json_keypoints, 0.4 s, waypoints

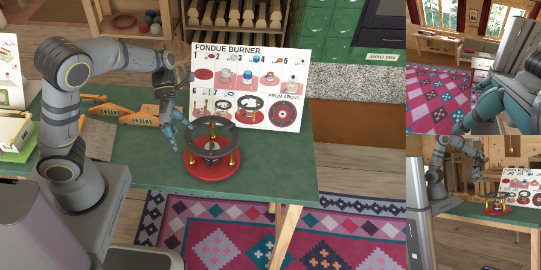R 208 -257 240, -19 -54 -82, -94 33 0, 55, tips 12 -7 104, 12 84 105, 6 37 62. Base. Camera -402 -422 936, 66 12 -74, 14 -99 -3
{"arm": {"points": [230.4, -192.9, 338.8, 242.8, -269.9, 240.3, 172.5, -245.0, 240.2], "thumb": [12.2, -6.6, 104.4], "index": [12.3, 84.4, 105.3], "middle": [5.6, 36.6, 61.8]}, "base": [0.0, 0.0, 0.000]}

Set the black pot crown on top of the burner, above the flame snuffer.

{"done": true}
